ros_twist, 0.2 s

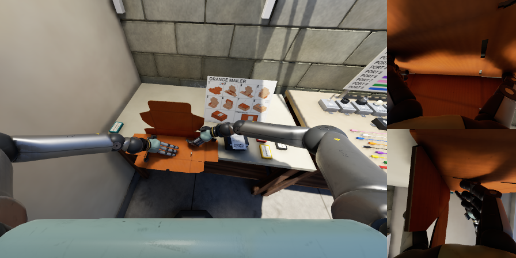R 580 18 839, 17 82 -54, -98 9 -17, 40, tips 0 -30 145, 23 25 146, 0 28 147, -23 28 146. L 546 190 807, 50 -35 -79, 49 87 -8, 126, tips 0 104 124, 23 -102 129, 0 -103 128, -23 -103 128. Base. Head 0 52. Camera 125 3 1495, 62 0 -78, 0 -100 0

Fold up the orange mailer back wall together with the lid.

right_twist: {linear: {x: -0.006, y: -0.047, z: 0.001}, angular: {x: 0.00, y: 0.00, z: 0.00}}
right_gripper: {position: 0.025}
right_thumb: {thumb_x: 0.000, thumb_y: 0.005, thumb_z: -0.004}
right_index: {index_x: 0.000, index_y: 0.007, index_z: 0.000}
right_middle: {middle_x: 0.000, middle_y: 0.000, middle_z: 0.000}
right_ring: {ring_x: 0.000, ring_y: 0.000, ring_z: 0.000}
left_twist: {linear: {x: 0.000, y: -0.043, z: -0.001}, angular: {x: 0.00, y: 0.00, z: -0.01}}
left_gripper: {position: 0.126}
left_thumb: {thumb_x: 0.000, thumb_y: 0.000, thumb_z: 0.000}
left_index: {index_x: 0.000, index_y: 0.000, index_z: 0.000}
left_middle: {middle_x: 0.000, middle_y: 0.000, middle_z: 0.000}
left_ring: {ring_x: 0.000, ring_y: 0.000, ring_z: 0.000}
cmd_vel: {linear: {x: 0.000, y: -0.001}, angular: {z: 0.00}}
head: {pan: 0.00, tilt: 0.00}
